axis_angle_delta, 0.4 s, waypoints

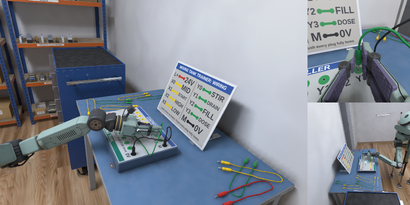R 819 -95 107, 75 -63 -20, -65 -76 0, 11. Base. Camera 284 -537 560, 68 60 -43, 68 -73 6

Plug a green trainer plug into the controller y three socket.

position: 0.4 -0.3 -0.5; rotation: 0.88 0.28 0.38 0.1; gripper: 0.0
base: 0.0 0.0 0.0
